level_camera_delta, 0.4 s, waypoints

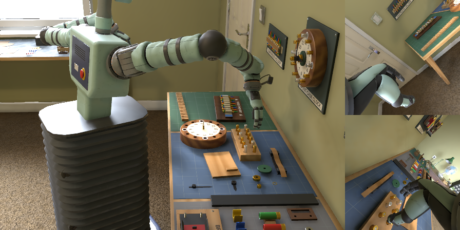R 307 624 1278, 1 100 5, 0 5 -100, 56, tips 13 4 105, 18 72 106, 4 73 105. L -258 550 1984, 0 100 1, -99 0 -16, 26, tips 13 -12 104, 13 -66 105, 5 -36 62. Base. Camera 753, 0 42 91, 100 1 0

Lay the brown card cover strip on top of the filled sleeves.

R500509428524501500466t500518500i500484500m500481500 L500500500500500500501t501500500i500500500m500500500 B500500500
